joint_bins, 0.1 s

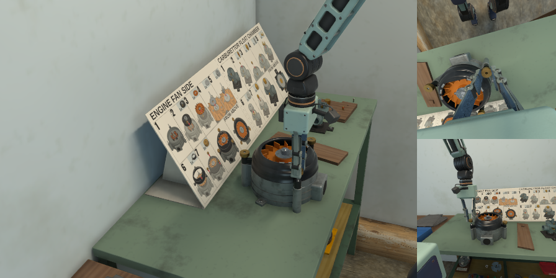R joints -3 23 -12 127 9 31 -17, 407 -47 144, 1 0 -100, -3 100 0, 26. Torso joints 413. Base. Camera 139 925 807, 41 -76 -50, -90 -44 -6

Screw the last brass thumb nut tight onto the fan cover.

138 127 138 128 121 128 94 24 128 128 128 128
